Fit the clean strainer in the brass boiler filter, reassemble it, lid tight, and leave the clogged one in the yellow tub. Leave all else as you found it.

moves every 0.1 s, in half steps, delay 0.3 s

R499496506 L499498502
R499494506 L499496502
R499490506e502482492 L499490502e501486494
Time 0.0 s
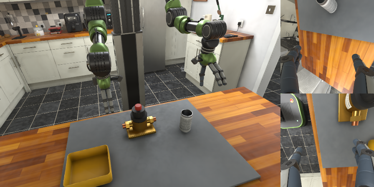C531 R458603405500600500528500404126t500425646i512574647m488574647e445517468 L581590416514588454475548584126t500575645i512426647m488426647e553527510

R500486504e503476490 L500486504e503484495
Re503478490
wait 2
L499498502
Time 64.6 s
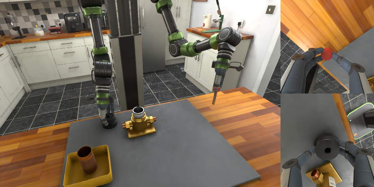C531 R457622398501600509512491599054t500464646i512535647m488535647e436585492 L593599422503600504449505414019t500519645i512483646m488483646e560572505

Ri500478495m500478495
Rt500525493m500477495
hold
R499492502i500478495e501492498 L499490502e502490497
R499480502e501480498 L499478502e502478497
R499464502e501464498 L499462502e502462497
R499450502e502454497 L499450502e502452497
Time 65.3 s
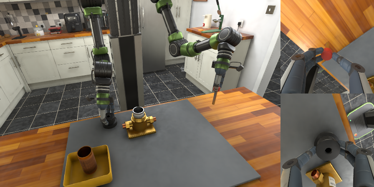C531 R457621398501600509512491599051t500467645i512534646m488534646e436584492 L593598422503600505449505414019t500519645i512483646m488483646e560572505

R499438502e503448495 L498438503e504446493
R499436502e503448495 L498438503e504444493
R499442502e502448497 L499442502e503446495
R499448502e502448497 L499448502e502446497
R499450502e501448498 L499448502e502446497
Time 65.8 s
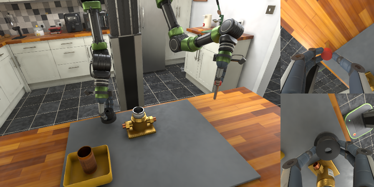C531 R457611398501600509512491599051t500467645i512534646m488534646e436575491 L593588422503600504449505414019t500519645i512483646m488483646e560562505

R499448502e501448498 L499448502e502446497
R499448502e501448498 L498448503e502446497
R501446503e502448497 L498446503t500478491i500520491m500519492e502446497
R501446503e502448497 L498446503e502446497
R499448502e501448498 L499448502e502446497
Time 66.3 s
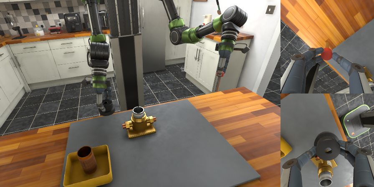C531 R457598397501600509512491599051t500467645i512534646m488534646e436563491 L593575421503600504449505414019t500519645i512483646m488483646e560550504

R499448502e501448498 L499448502e502446497
R499450502e501448498 L499450502e502446497
R498458503e500448500 L499456502e501448498
R498470503e500460500 L498470503e500460500
L498484503
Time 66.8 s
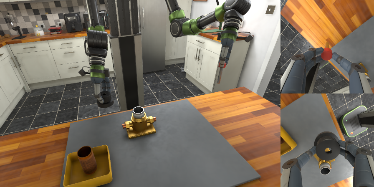C531 R457588397501600509512491599051t500467645i512534646m488534646e436552491 L593565421503600504449505414019t500519645i512483646m488483646e560539505

hold
hold
hold
hold
hold
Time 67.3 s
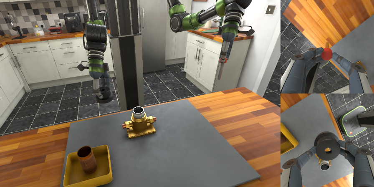C531 R457584398501600509512491599051t500467645i512534646m488534646e436547492 L592562422503600504449505414019t500519645i512483646m488483646e560534505

R518500497499496502500
R540504491499488502500
R570506483500480500500
R591510480500474500500
R605512476498470499500
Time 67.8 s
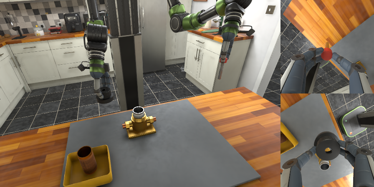C531 R461585396500600509508491599051t500467645i512534646m488534646e437547491 L592562422503600504449505414019t500519645i512483646m488483646e560534505

R610512475498468499500
R609510474498468499500
R603510475500468500500
R583516482500476500500
R558518488498482499500
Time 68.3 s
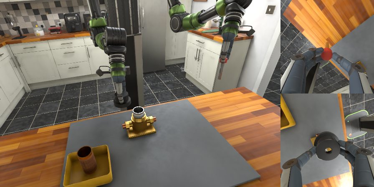C531 R482588391498600508487491599051t500467645i512534646m488534646e445543482 L593562421503600504449505414019t500519645i512483646m488483646e560534505

R528514496
R509506501499496497500
hold
hold
hold
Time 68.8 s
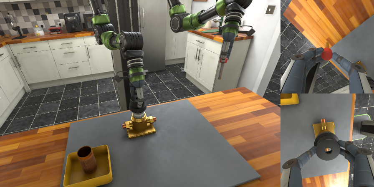C531 R495591388497600508474492596051t500467645i512534646m488534646e450539477 L593562421503600504449505414019t500519645i512483646m488483646e560534505

hold
hold
R497512501
R498528499
R498544499
R497550501
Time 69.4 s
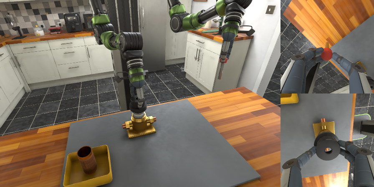C531 R495593388498600508474492596051t500467645i512534646m488534646e450539477 L593562421503600504449505414019t500519645i512483646m488483646e560534505

R497544501
R499532502500502500500
R499516502500512500500
R499506502500526500500
R496500502498548499500
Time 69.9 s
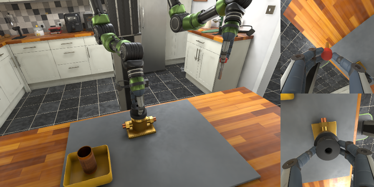C531 R495602388498600509475491596051t500467645i512534646m488534646e450539476 L593562421503600504449505414019t500519645i512483646m488483646e560534505

R496502502498570499500
R496502502500600500500
R496502502500622500500
R495502504499638502500
R497502505499642502500
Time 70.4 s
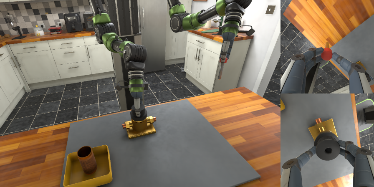C531 R495602388503600509524491597051t500467645i512534646m488534646e453538475 L593562422503600504449505414019t500519645i512483646m488483646e560534505

R498502503499642502500
R498502503500642500500
R500502504500644500500
R500502504502644501500
R501502503502644501500
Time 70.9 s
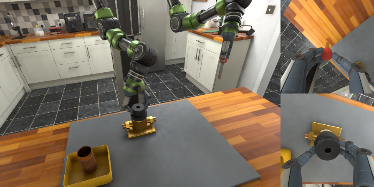C531 R494602388509600502593491534051t500466645i512534646m488534646e461529465 L592561422503600504449505414019t500519645i512483646m488483646e560534505

R501502503502642501500
R501500503500642500500
R501500503501642498500
R501502503501644498500
R501502503502644497500
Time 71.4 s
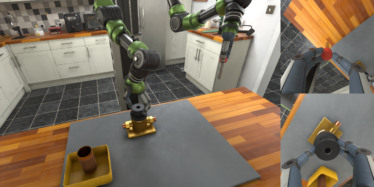C531 R495603388506600493573491433051t500465645i512533646m488532646e465515451 L593561422503600504449505414019t500519645i512483646m488483646e560534505

R501502503499644497500
R502502501499642497500
R500502500499642497500
R500502500500644496500
R501502498498644496500
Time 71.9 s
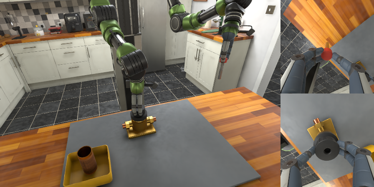C531 R495603388495599491463490408051t500465645i512532646m488532646e458519452 L593562422503600504449505414019t500519645i512483646m488483646e560534505

R501502498498644496500
R501502498498642499500
R499502497499642497500
R498502499497644498500
R498502499497640498500
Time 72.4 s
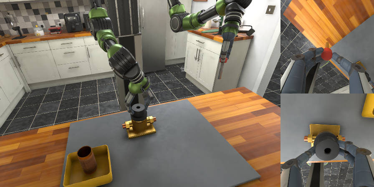C531 R495603388490600499402490480051t500465645i512533646m488532647e450533465 L593561422503600504449505414019t500519645i512483646m488483646e560534505

R498502499497620498500
R498502499497592498500
R498500499497556501500
hold
hold
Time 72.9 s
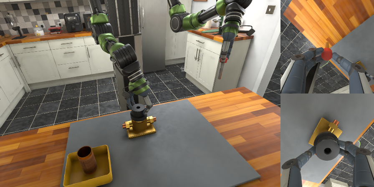C531 R495603388494600507432491573051t500465645i512533646m488533647e448539475 L593561422503600504449505414019t500519645i512483646m488483646e560534505

R498500499498500499500
hold
hold
R497500501t500519496i500484496m500484496
R497500501500496500500t500507499i500494499m500494499
